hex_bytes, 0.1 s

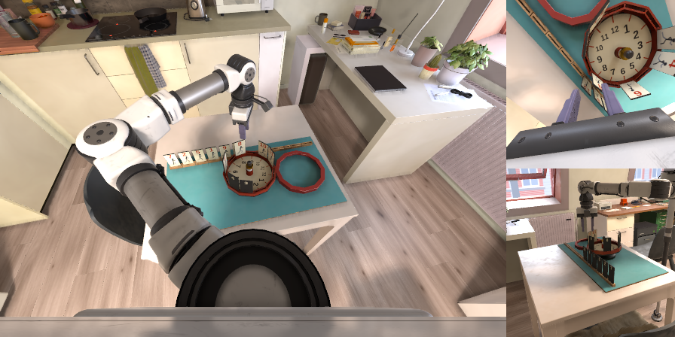R -32 479 517, 0 100 0, -20 0 -98, 40. Base. Head 0 54. Camera 1421, 0 81 59, 100 0 0

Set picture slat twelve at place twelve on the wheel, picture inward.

77B7AE8457FD8056B0A26800800800800800
